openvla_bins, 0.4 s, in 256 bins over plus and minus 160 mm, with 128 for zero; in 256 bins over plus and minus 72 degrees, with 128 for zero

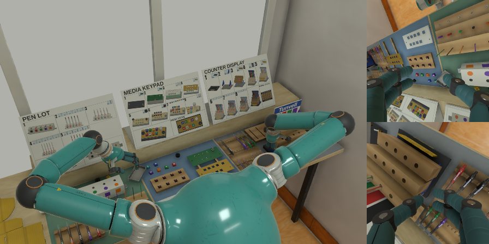R 447 99 1676, 25 42 87, -45 85 -28, 14, tips 0 -16 146, 12 15 147, -12 15 146. L -224 188 1395, 44 53 73, -88 41 24, 50, tips 0 34 145, 12 -33 147, -12 -32 146. Base. Camera 1259, 0 -78 -63

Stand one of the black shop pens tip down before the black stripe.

92 164 134 113 149 167 28 128 128 128 128 128 128 128 128 128 128 128 128 128 128 128 101 128 128 128 128 128 128 128 128 128 128 128 128
